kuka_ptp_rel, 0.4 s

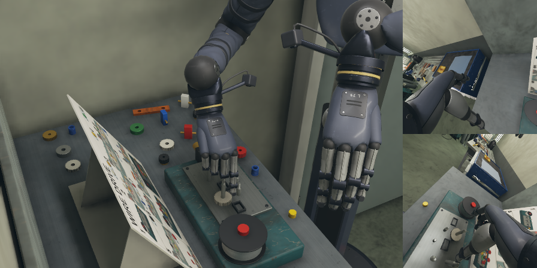R joints -33 21 18 132 47 -70 -33, 307 -279 1014, 0 0 -100, 84 54 0, 70, tips 15 -11 123, 16 105 124, 6 43 79, -10 40 66, -22 40 59. L joints 94 7 -94 101 -123 89 -85, 503 -78 1239, 0 0 -100, -100 0 0, 96, tips 15 12 123, 21 -106 124, 4 -106 125, -13 -107 122, -28 -104 102. Torso joints 931. Camera 1074 -125 1739, -76 -20 -62, -26 97 0

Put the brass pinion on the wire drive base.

R: PTP_REL {A1 -0.61, A2 0.28, A3 0.90, A4 1.86, A5 -0.25, A6 -1.04, A7 1.34}
R: GRIP(57.5)
R: SET_thumb({thumb_x 0.3, thumb_y 12.2, thumb_z 2.0})
R: SET_index({index_x -1.1, index_y -11.7, index_z 1.9})
R: SET_middle({middle_x -0.2, middle_y 0.3, middle_z -3.9})
L: PTP_REL {A1 0.01, A2 0.01, A3 0.00, A4 0.06, A5 -0.01, A6 0.03, A7 0.04}
